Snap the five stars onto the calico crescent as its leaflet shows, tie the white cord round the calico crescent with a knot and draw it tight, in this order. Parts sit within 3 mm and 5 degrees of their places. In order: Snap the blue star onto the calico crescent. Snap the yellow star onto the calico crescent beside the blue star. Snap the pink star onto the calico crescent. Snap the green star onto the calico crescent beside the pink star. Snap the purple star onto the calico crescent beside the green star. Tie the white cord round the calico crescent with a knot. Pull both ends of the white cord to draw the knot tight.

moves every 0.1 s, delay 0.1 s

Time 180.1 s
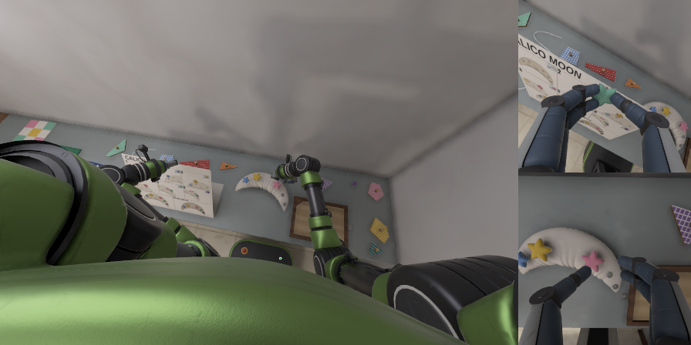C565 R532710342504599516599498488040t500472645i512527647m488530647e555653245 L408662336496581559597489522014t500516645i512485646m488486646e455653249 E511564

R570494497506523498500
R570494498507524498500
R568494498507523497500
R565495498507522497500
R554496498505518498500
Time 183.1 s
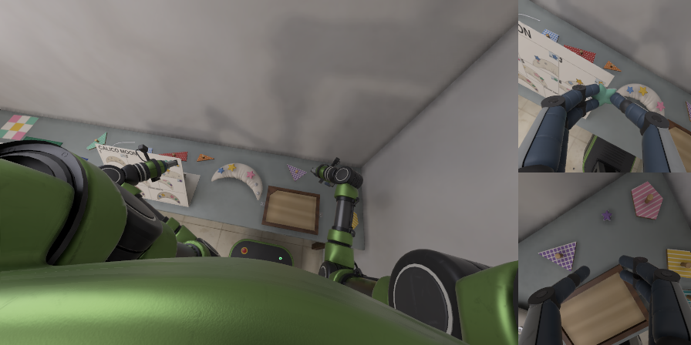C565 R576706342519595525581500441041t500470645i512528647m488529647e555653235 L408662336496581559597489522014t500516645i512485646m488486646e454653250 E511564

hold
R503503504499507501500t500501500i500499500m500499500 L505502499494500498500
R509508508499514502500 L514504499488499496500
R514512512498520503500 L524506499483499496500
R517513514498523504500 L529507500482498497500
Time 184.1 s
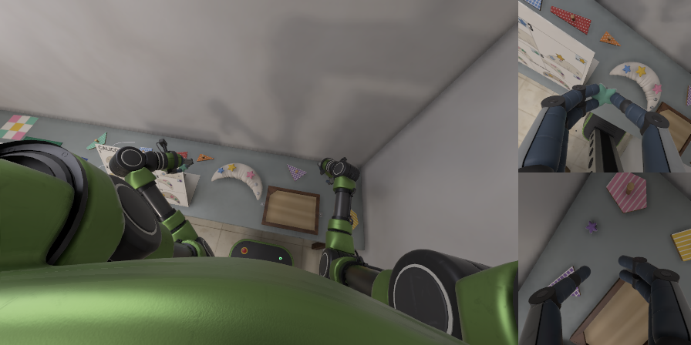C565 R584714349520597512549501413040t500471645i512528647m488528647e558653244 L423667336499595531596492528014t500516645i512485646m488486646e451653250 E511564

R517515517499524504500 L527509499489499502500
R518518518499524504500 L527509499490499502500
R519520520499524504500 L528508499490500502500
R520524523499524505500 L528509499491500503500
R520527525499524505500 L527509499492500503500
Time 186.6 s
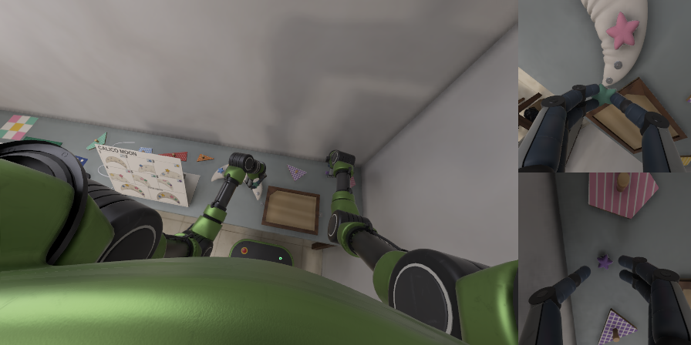C565 R598731365511599499491499400040t500471645i512528647m488528647e567645270 L496715337496599486585510551014t500516645i512485646m488486646e447653256 E511564

L512518502
hold
hold
L500500499
hold
hold
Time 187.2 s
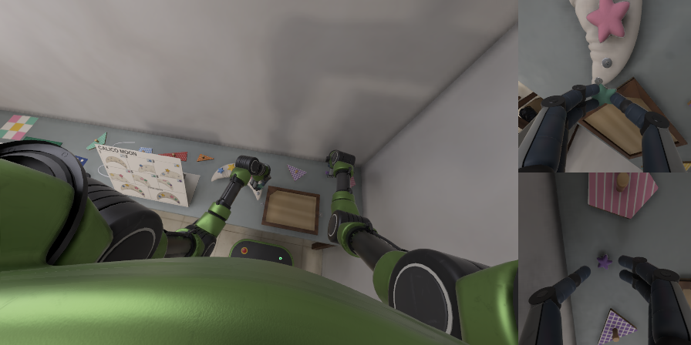C565 R598731365511599499491499400040t500471645i512528647m488528647e567645271 L501721338497599485585510551014t500516645i512485646m488486646e449653260 E511564

L495503505504500499500t500478490i500517493m500518492
L490506511508500499500t500472485i500523490m500523489
L485510517511500499500t500471484i500523489m500524488
L484512518512500499500
L488514514510500499500t500473485i500524489
L492515509507500499500
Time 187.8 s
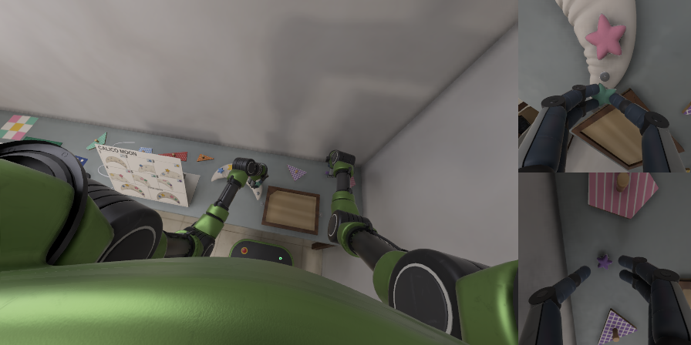C565 R598731365511599499491499400040t500471645i512528647m488528647e567645271 L497724343498600495585504552012t500515644i512485646m488486646e448653258 E511564

L496514504
L498513501
L500511500
L500511499
L500512499
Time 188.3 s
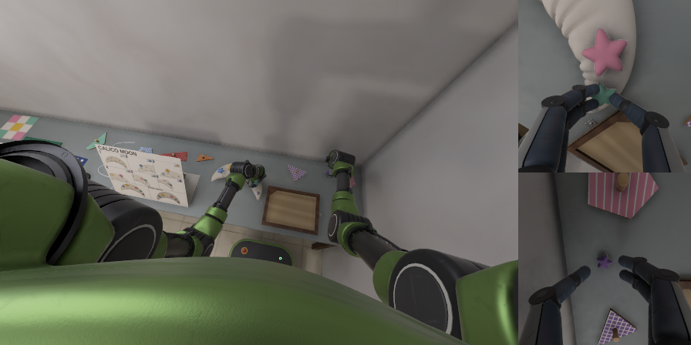C565 R598731365511599499491499400040t500471645i512528647m488528647e567645271 L495729345499600501585500552012t500515644i512485646m488486646e448653258 E511564

L499515498
Lt500472484m500523490
L498514498
hold
hold
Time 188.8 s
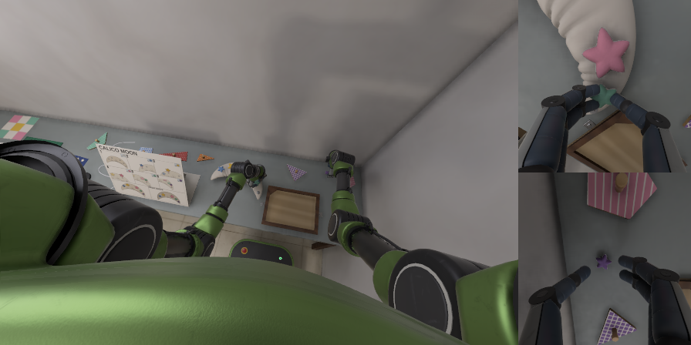C564 R598731366511599499491500400040t500471645i512528647m488528647e567645272 L496730347499600502585500552013t500516644i512486645m488487644e449653260 E511564

hold
hold
L497507497t500472486i500520492m500519493
L497502497t500475488i500518493m500517494
L497497497t500477490i500516494m500515495
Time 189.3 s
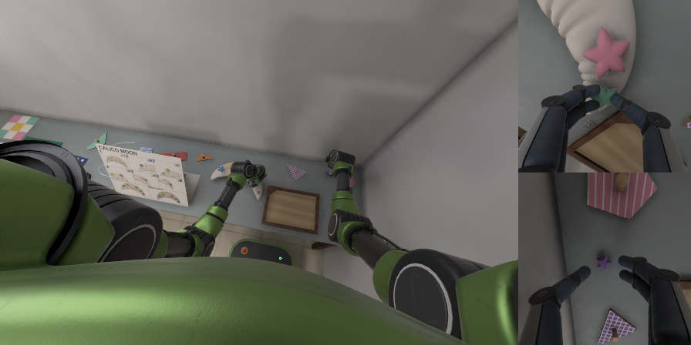C564 R598731366511599499491500400040t500471645i512528647m488528647e567645272 L496730347499600502585500552013t500516644i512486645m488487644e449653260 E511564

L498493498t500479491i500515495m500514496
L499493498t500480492
Lt500482493i500515494
L500496498t500488495i500512495m500511496
Lt500489496i500511496
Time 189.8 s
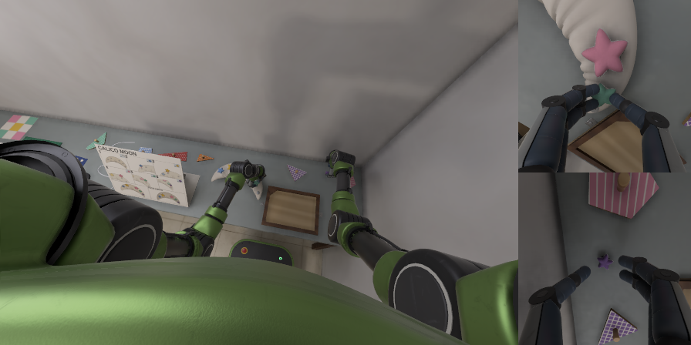C565 R598731365511599498491499400040t500471645i512528647m488528647e567645270 L495728345499600501585500552013t500516645i512485646m488485646e448653257 E511564

Li500510496m500510496
hold
L500499500
L500496500
L500493499
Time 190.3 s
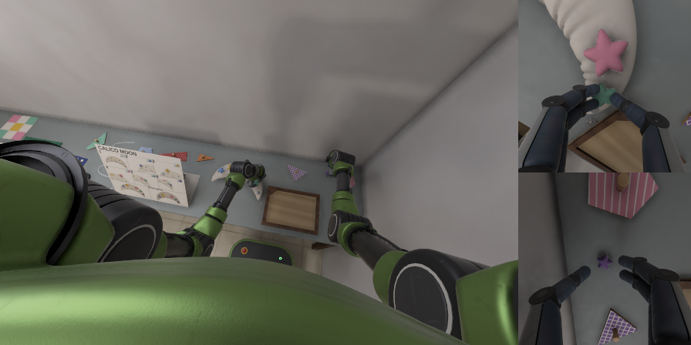C565 R598731365511599498491499400040t500471645i512528647m488528647e567645270 L495728345499600501585500552014t500516645i512485646m488486646e448653257 E511564

L500493499
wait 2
Lt500487495i500510496m500511496
Lt500485494i500511496m500512496
L499499499t500484493i500513495m500513495
L499501499
L499505499
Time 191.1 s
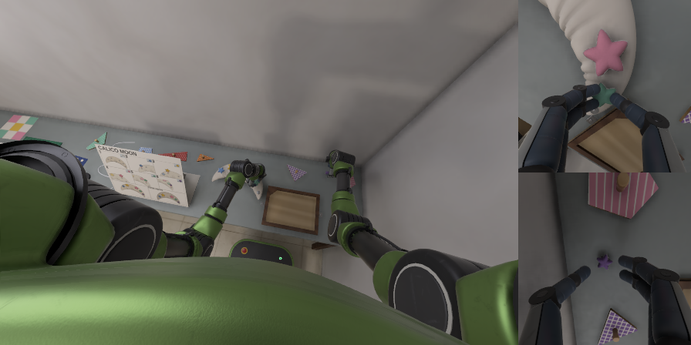C565 R598731365511599499491499400040t500471645i512528647m488528647e567645270 L495727345499600501585500552013t500516645i512486646m488486646e448653257 E511564

L500508499i500512495
L500510499
L500509499
hold
hold
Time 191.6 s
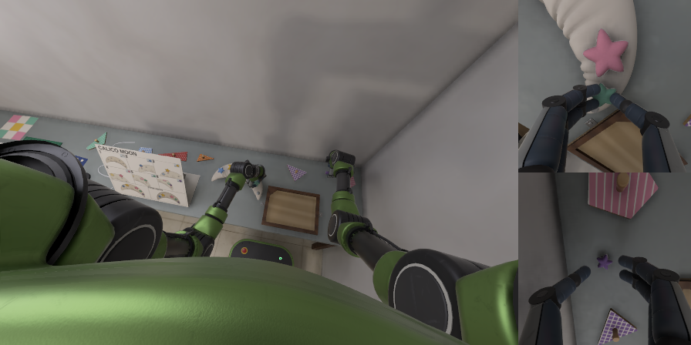C565 R598731365511599499491499400040t500471645i512528647m488528647e567645271 L495730345499600501585500552013t500516645i512486646m488486646e448653258 E511564

hold
hold
Lt500492497i500506498m500507498
Lt500501500i500501500m500501500
Lt500502500i500499500m500499500
Lt500502500i500497500m500497500
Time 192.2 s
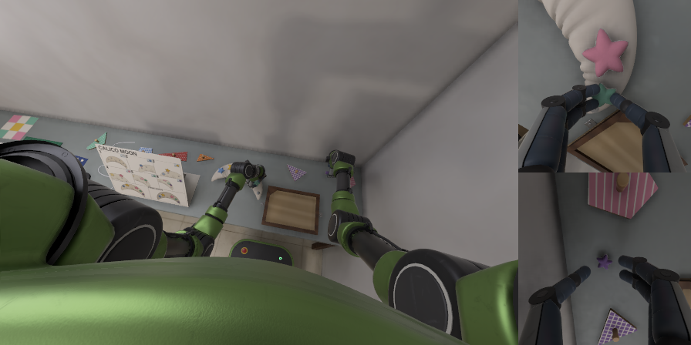C565 R598731365511599499491500400040t500471645i512528647m488528647e567645271 L495730346499600501585500552014t500517645i512485646m488485646e448653258 E511564

Lt500503500i500496500m500496500
L499502499t500508500i500491500m500491500
Lt500511500i500490500m500488500
Lt500508501i500492501m500488501
Lt500503501m500495501
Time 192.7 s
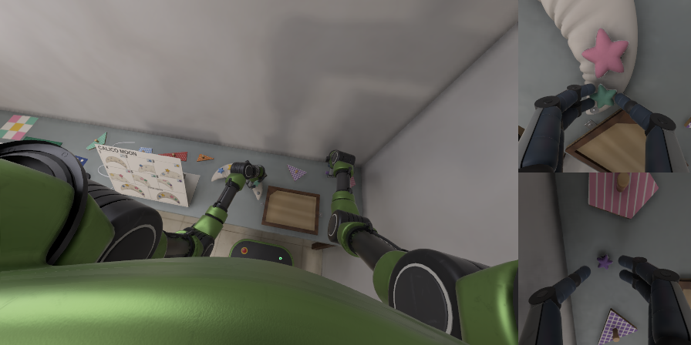C565 R598731365511599498491499400040t500471645i512528647m488528647e567645271 L495730345499600501585500552031t500525645i512477646m488477646e448653258 E511564

hold
Lm500502500
hold
Lm500501500
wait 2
R500505499 L500492499
R500511499 L500484499
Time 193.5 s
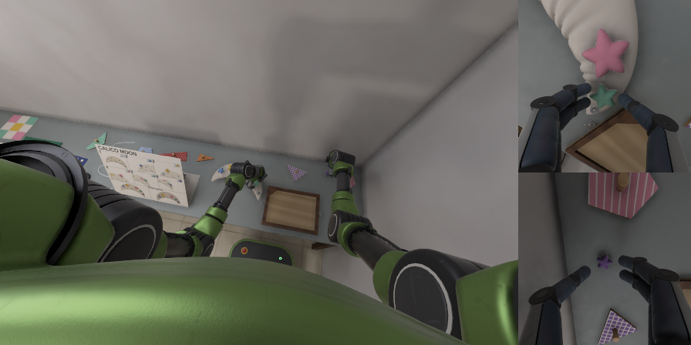C565 R598731365511599499491499400040t500471645i512528647m488528647e567645271 L495730345499600501585500552038t500528646i512473647m488473647e448653258 E511564

R500516499 L500474499
R500518500 L500467500
R500518500 L499464500
R500516499 L499464499
R500510499 L499469499
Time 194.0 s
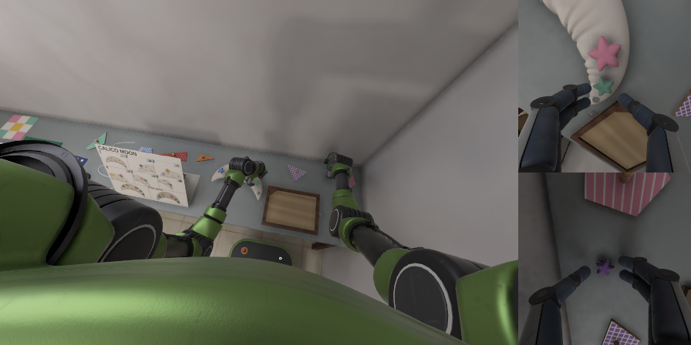C565 R598738365511599498491499400040t500471645i512528647m488528647e568643274 L495719345499600501585500552038t500528646i512473647m488473647e448653256 E511564

R500505499 L500475498
L500484499
hold
hold
hold
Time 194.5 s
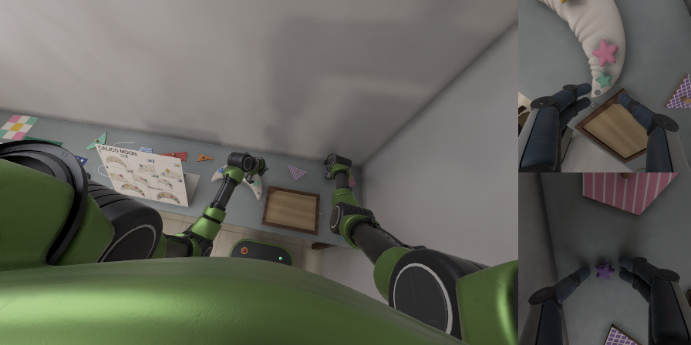C565 R598740365511599498491499400040t500471645i512528647m488528647e569642276 L495711345499600501585500552038t500528646i512473647m488473647e447653256 E511564

hold
Rt500504500i500495500m500495500
L499499499
Rt500504500i500495500m500495500
Rt500504500i500495500m500495500
Rt500504500i500495500m500495500
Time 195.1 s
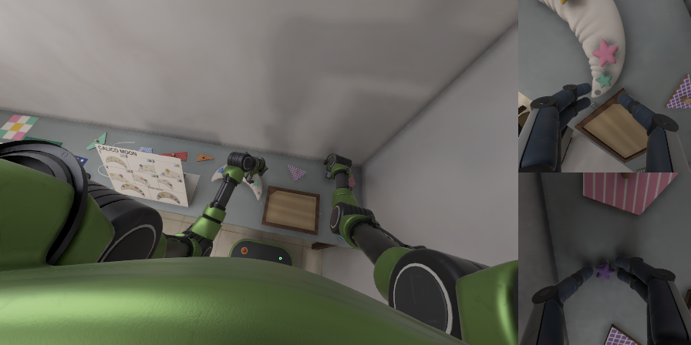C565 R598740365511599498491499400031t500475645i512523647m488525647e568642276 L495711345499600501585500552038t500528646i512473647m488473647e447653256 E511564

Rt500504500i500495500m500495500
Rt500504500i500495500m500495500
Rt500504500i500495500m500495500
Rt500504500i500495500m500495500
Rt500504500i500495500m500495500
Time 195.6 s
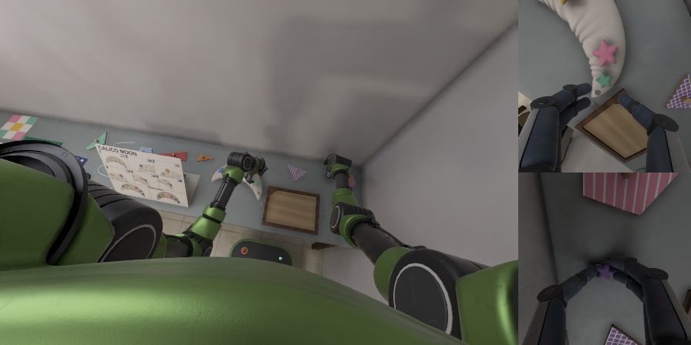C565 R598740365511599498491499400018t500481645i512515647m488518647e568642276 L495711345499600501585500552038t500528646i512473647m488473647e447653256 E511564

Rt500499500i500494500m500495500
Ri500500499m500495500
Ri500500499m500494500
Rm500494500
Rm500494500
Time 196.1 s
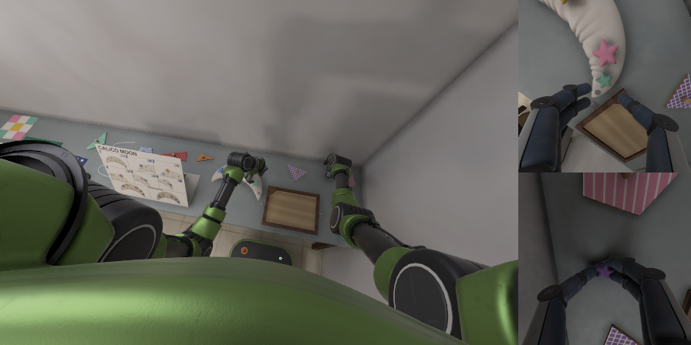C565 R598740365511599498491499400016t500480645i512513646m488513647e569642276 L495711345499600501585500552038t500528646i512473647m488473647e447653256 E511564

Rm500494499
Rt500506499i500496499m500495498
Rt500518493i500487495m500486494
Rt500528486i500479490m500479489
Rt500529484i500479489m500476487
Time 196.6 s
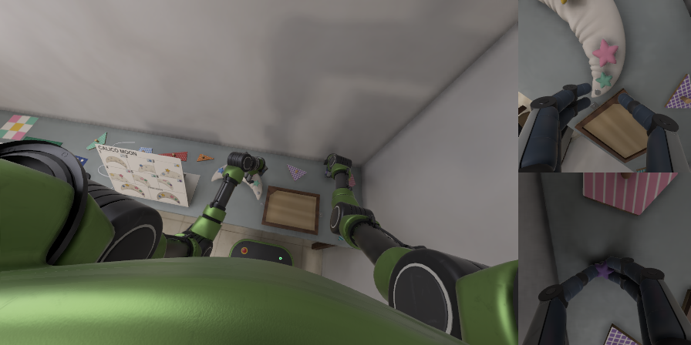C565 R598740365511599498491499400011t500483645i512511646m488511647e568642276 L495711345499600501585500552038t500528646i512473647m488473647e447653256 E511564

Ri500478489m500475487
hold
hold
R499490497 L491497498502503500500t500501500i500499500m500499500
R498479495 L482493498504506501500
R495464491501498500500 L467488496507510502500
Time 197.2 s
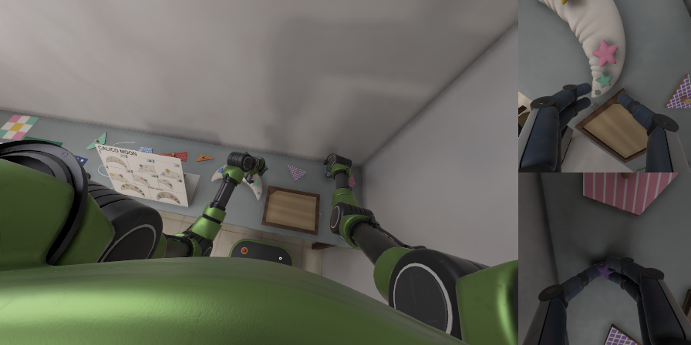C565 R598740365511599498491499400009t500484644i512511646m488511647e568642276 L495711345499600502586500552038t500528646i512473647m488473647e447653255 E511564

R489456487501496500500 L457484495510514503500
R475459483501490500500 L448482494511516504500
R462468480501484500500 L445481494512518504500
R452480479500479500500 L443480495512518504500
R448486479500477500500 L443481495512518504500
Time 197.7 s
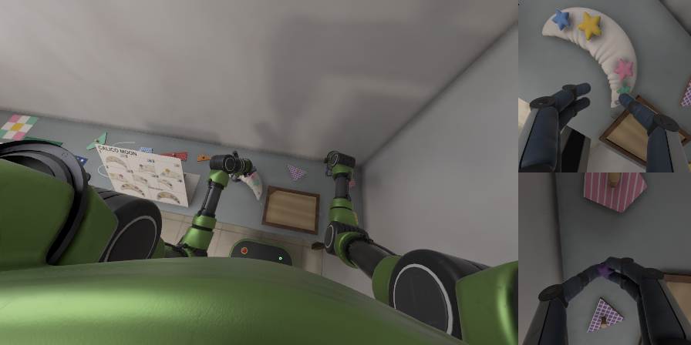C565 R592725360511599501500501400009t500484644i512511646m488511647e563649261 L478705344497599515594498535040t500529646i512472647m488472647e445653245 E511564

R447490480501476500500 L446482496510517504500
R447491480501476500500 L451483496508516504500
R447491479501476500500 L461486497507512504500
R447491479501476500500 L472490497507509503500
R447491479501476500500 L484495497505505502500
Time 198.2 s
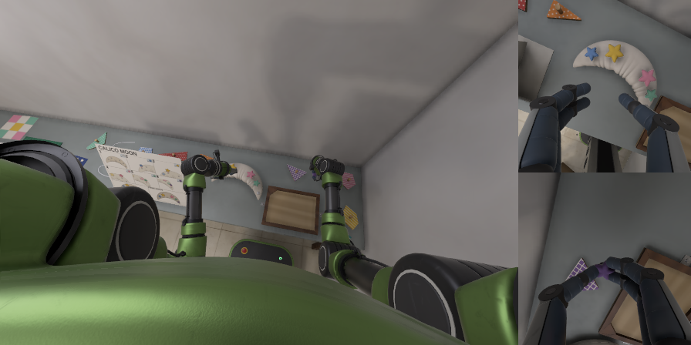C565 R571720353511599506533502406009t500484644i512511646m488511647e558652248 L457698343498596529599499512040t500529646i512472647m488472647e449652239 E511564

R447491479501476500500 L492497498
R447491480501476500500
R447493479501476501500
R447496479501476501500t500526487m500474487
R447498479501476501500
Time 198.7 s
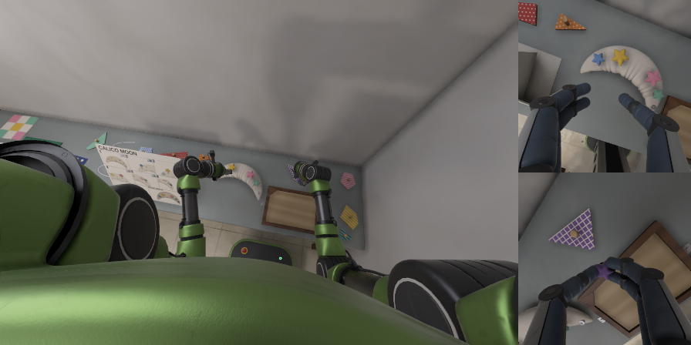C565 R549717345509599510562502422009t500484644i512511646m488511647e556653239 L453696343498594534600500507040t500529646i512472647m488472647e450652238 E511564

R447501479501476500500
R447504480501476500500
R447506480501476500500
R448509480501476501500
R448511479501476501500
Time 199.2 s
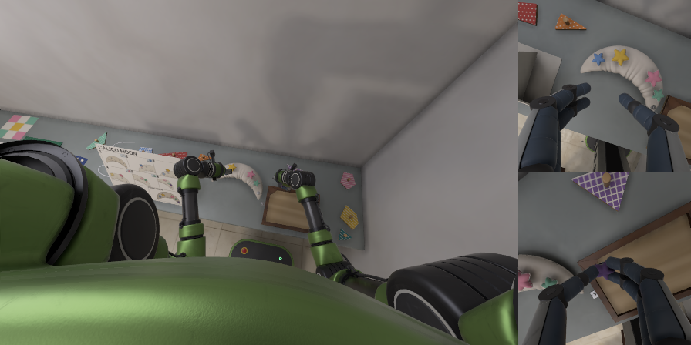C565 R527718337505599514585503447009t500484644i512511645m488510647e556653235 L453696343498594534600500507040t500529646i512472647m488472647e450652238 E511564

R448512479501476501500
R448511480501476500500
R450511480501477500500
R457509484501481500500
R467507487500485501500
